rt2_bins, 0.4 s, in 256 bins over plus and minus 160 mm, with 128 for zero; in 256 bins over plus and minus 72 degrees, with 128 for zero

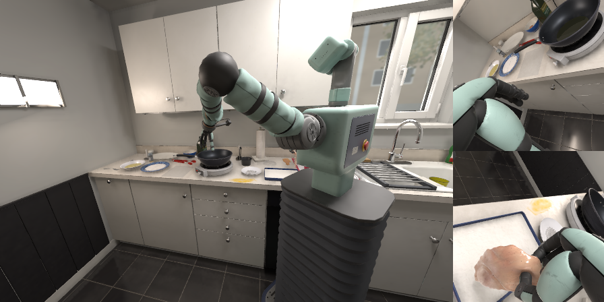R 366 -344 163, -6 -12 -99, 43 89 -14, 0, tips 14 32 91, 16 42 91, 5 38 52. L 397 361 332, 0 0 -100, -100 0 0, 81, tips 13 10 103, 18 -89 104, 3 -89 105. Base. Camera -273 699 527, 80 -54 -28, -57 -82 -5

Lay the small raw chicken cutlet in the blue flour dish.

0 135 136 104 122 130 128 255 128 128 128 128 128 128 128 128 128 128 128 128 128 128 128 0 128 128 128 128 128 128 128 128 128 128 128 128
